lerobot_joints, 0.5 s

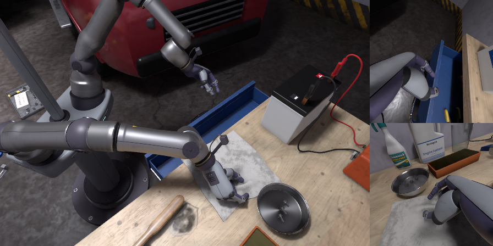R joints -13 65 40 118 -43 -58, 809 -83 911, 60 37 -71, 43 -90 -11, 13, tips 18 26 136, 25 77 137, 6 35 94, -11 29 84. L joints 8 26 102 103 -18 -16, 603 299 915, 71 -45 -54, -14 -85 51, 11, tips 17 -28 137, 25 -74 138, 5 -36 99, -11 -31 88. Camera 750 -414 1654, -22 56 -80, 94 35 -2
{"right_j1.pos": -13.2, "right_j2.pos": 65.4, "right_j3.pos": 40.1, "right_j4.pos": 118.2, "right_j5.pos": -42.9, "right_j6.pos": -58.2, "right_grip.pos": 13, "right_thumb_x.pos": 18.0, "right_thumb_y.pos": 26.0, "right_thumb_z.pos": 136.0, "right_index_x.pos": 24.8, "right_index_y.pos": 76.7, "right_index_z.pos": 136.8, "right_middle_x.pos": 5.5, "right_middle_y.pos": 34.9, "right_middle_z.pos": 93.8, "right_ring_x.pos": -10.8, "right_ring_y.pos": 28.9, "right_ring_z.pos": 83.9, "left_j1.pos": 7.6, "left_j2.pos": 26.2, "left_j3.pos": 102.2, "left_j4.pos": 102.5, "left_j5.pos": -18.4, "left_j6.pos": -16.5, "left_grip.pos": 10, "left_thumb_x.pos": 16.6, "left_thumb_y.pos": -27.9, "left_thumb_z.pos": 136.7, "left_index_x.pos": 24.5, "left_index_y.pos": -74.1, "left_index_z.pos": 138.1, "left_middle_x.pos": 5.5, "left_middle_y.pos": -36.1, "left_middle_z.pos": 98.5, "left_ring_x.pos": -10.9, "left_ring_y.pos": -30.7, "left_ring_z.pos": 88.1}

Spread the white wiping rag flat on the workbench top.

{"right_j1.pos": -13.0, "right_j2.pos": 65.7, "right_j3.pos": 40.2, "right_j4.pos": 118.4, "right_j5.pos": -42.7, "right_j6.pos": -58.5, "right_grip.pos": 11, "right_thumb_x.pos": 16.6, "right_thumb_y.pos": 27.3, "right_thumb_z.pos": 136.1, "right_index_x.pos": 24.7, "right_index_y.pos": 77.0, "right_index_z.pos": 137.1, "right_middle_x.pos": 5.5, "right_middle_y.pos": 34.0, "right_middle_z.pos": 90.6, "right_ring_x.pos": -10.9, "right_ring_y.pos": 29.0, "right_ring_z.pos": 80.2, "left_j1.pos": 7.5, "left_j2.pos": 26.3, "left_j3.pos": 102.1, "left_j4.pos": 102.6, "left_j5.pos": -18.6, "left_j6.pos": -16.5, "left_grip.pos": 10, "left_thumb_x.pos": 16.5, "left_thumb_y.pos": -27.2, "left_thumb_z.pos": 136.6, "left_index_x.pos": 24.7, "left_index_y.pos": -74.5, "left_index_z.pos": 138.1, "left_middle_x.pos": 5.5, "left_middle_y.pos": -36.2, "left_middle_z.pos": 98.7, "left_ring_x.pos": -10.9, "left_ring_y.pos": -30.9, "left_ring_z.pos": 87.9}
